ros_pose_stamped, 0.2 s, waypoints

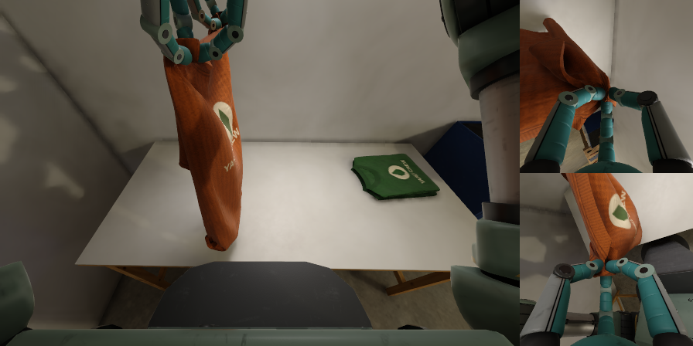R 355 83 1480, 32 34 -88, -76 -47 -46, 5, tips 0 -12 145, 8 3 142, -10 5 143. L 582 85 1481, 49 -17 -85, 79 50 36, 3, tips 0 10 144, 8 -4 143, -7 -4 143. Base. Head 0 48. Camera 106 2 1539, 67 0 -75, 0 -100 0
right_pose: {position: {x: 0.3552, y: 0.0834, z: 1.4803}, orientation: {x: -0.854, y: 0.460, z: -0.063, w: 0.235}}
right_gripper: {position: 0.0052}
right_thumb: {thumb_x: 0.0000, thumb_y: -0.0123, thumb_z: 0.1446}
right_index: {index_x: 0.0080, index_y: 0.0033, index_z: 0.1422}
right_middle: {middle_x: -0.0098, middle_y: 0.0048, middle_z: 0.1431}
left_pose: {position: {x: 0.5825, y: 0.0851, z: 1.4808}, orientation: {x: 0.498, y: 0.824, z: 0.056, w: 0.264}}
left_gripper: {position: 0.0025}
left_thumb: {thumb_x: 0.0000, thumb_y: 0.0102, thumb_z: 0.1439}
left_index: {index_x: 0.0081, index_y: -0.0044, index_z: 0.1432}
left_middle: {middle_x: -0.0075, middle_y: -0.0039, middle_z: 0.1430}
base: {forward: 0.0000, left: 0.0000, turn_left: 0.000}
head: {pan: 0.001, tilt: 0.836}

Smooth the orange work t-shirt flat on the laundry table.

right_pose: {position: {x: 0.3549, y: 0.0836, z: 1.4806}, orientation: {x: -0.854, y: 0.460, z: -0.063, w: 0.236}}
right_gripper: {position: 0.0063}
right_thumb: {thumb_x: 0.0000, thumb_y: 0.0064, thumb_z: 0.1335}
right_index: {index_x: -0.0120, index_y: -0.0066, index_z: 0.1277}
right_middle: {middle_x: 0.0115, middle_y: -0.0061, middle_z: 0.1278}
left_pose: {position: {x: 0.5827, y: 0.0852, z: 1.4809}, orientation: {x: 0.498, y: 0.824, z: 0.057, w: 0.264}}
left_gripper: {position: 0.0097}
left_thumb: {thumb_x: 0.0000, thumb_y: -0.0067, thumb_z: 0.1335}
left_index: {index_x: -0.0138, index_y: 0.0074, index_z: 0.1271}
left_middle: {middle_x: 0.0144, middle_y: 0.0080, middle_z: 0.1269}
base: {forward: 0.0000, left: 0.0508, turn_left: -0.001}
head: {pan: -0.001, tilt: 0.836}
